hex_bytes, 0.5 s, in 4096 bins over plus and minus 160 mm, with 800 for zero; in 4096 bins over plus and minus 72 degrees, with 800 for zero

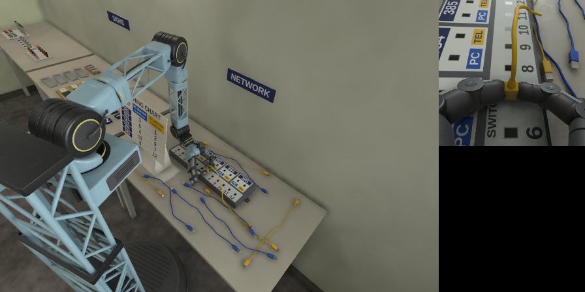R -1 995 846, 59 51 -62, -72 -1 -69, 8, tips 0 -18 157, 30 95 176, 0 13 159, -30 94 177. Base. Camera 1050, 4 69 73, 100 -6 0

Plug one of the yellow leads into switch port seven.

8257FF7BE800800800FFF800800800800800800800800800800800800800800800
